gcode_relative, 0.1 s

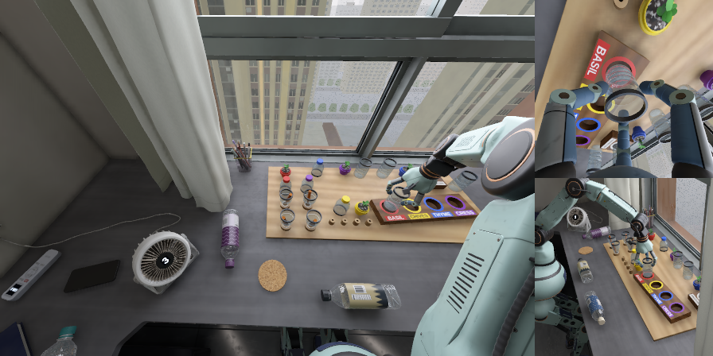R 483 -299 128, 14 1 -99, 99 10 14, 51, tips 0 -33 146, 29 17 146, -30 16 146. Base. Camera 55 212 691, 67 1 -74, 2 -100 0

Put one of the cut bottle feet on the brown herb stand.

G91 G1 X0.5 Y-0.5 Z-7.4 A0.0 B0.0 C0.0 S35.6
